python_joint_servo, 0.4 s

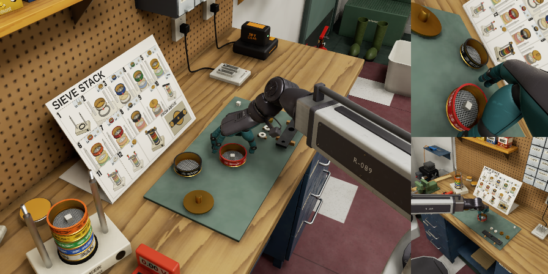R joints 27 82 38 33 -60 -74, 607 -179 50, 7 -11 -99, 84 55 0, 90, tips 15 -4 123, 24 101 120, 6 102 124, -8 31 78, -18 32 70. Torso joints 700. Base. Camera 166 541 794, 46 -62 -64, -80 -60 0
arm.servo_j([0.467, 1.436, 0.038, 0.571, -1.054, -1.283])
arm.gripper.move(0.090)
arm.move_thumb(0.015, -0.004, 0.123)
arm.move_index(0.024, 0.101, 0.120)
arm.move_middle(0.006, 0.102, 0.124)
arm.move_ring(-0.008, 0.031, 0.078)
arm.move_little(-0.018, 0.032, 0.070)
torso.move(0.700)
base.move(0.000, 0.000, 0.000)

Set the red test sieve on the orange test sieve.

arm.servo_j([0.464, 1.408, 0.040, 0.567, -1.025, -1.300])
arm.gripper.move(0.084)
arm.move_thumb(0.015, -0.005, 0.122)
arm.move_index(0.025, 0.100, 0.120)
arm.move_middle(0.007, 0.100, 0.122)
arm.move_ring(-0.009, 0.031, 0.078)
arm.move_little(-0.018, 0.033, 0.071)
